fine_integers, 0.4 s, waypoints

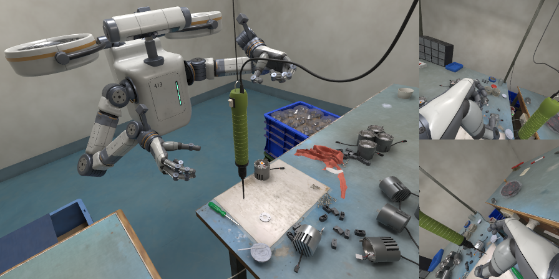R 464 -129 216, 66 72 -22, 70 -70 -15, 82, tips 15 -2 124, 23 95 125, 6 96 125, -10 40 66, -21 39 60. L 524 122 380, 47 -68 -56, -86 -50 -11, 31, tips 16 -15 109, 16 -78 109, 6 -44 74, -10 -40 66, -21 -39 60. Camera 953 -381 614, -72 46 -52, 60 79 -11
46432,-12873,21647,-19656,-6859,-14658,8190,1516,-153,12440,2349,9514,12548,613,9559,12534,-1003,3989,6600,-2149,3887,5974,52405,12185,37993,21092,-13042,12093,3077,1563,-1505,10940,1598,-7798,10901,613,-4367,7403,-994,-4000,6607,-2096,-3883,5977

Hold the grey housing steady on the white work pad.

44994,-10029,17988,-18338,-10575,-14135,8171,1504,-97,12425,2355,9519,12546,599,9557,12535,-1007,4001,6589,-2059,3873,5995,54562,9363,30693,20504,-16544,9840,2043,1553,-1604,10674,1602,-7705,10730,614,-4368,7417,-989,-4047,6665,-2117,-3887,6012
